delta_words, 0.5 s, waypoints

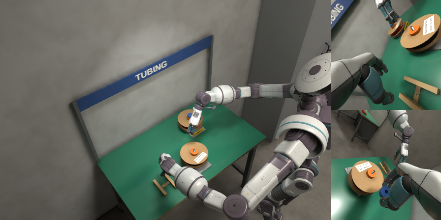R 89 1544 1338, -22 98 3, -45 -8 -89, 35, tips 21 28 153, 34 83 154, 9 84 154. L -129 1571 1045, -36 93 6, 1 7 -100, 72, tips 22 -12 153, 34 -104 154, 9 -104 154. Base. Camera 1746, -5 70 71, 100 7 0

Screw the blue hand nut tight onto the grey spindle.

R right 3 down 16 near 111 ccw 11 tipright 11 close 15t502519495i498491498m500491497 L right 0 close 1t499500500i500500500m500500500 B500500500
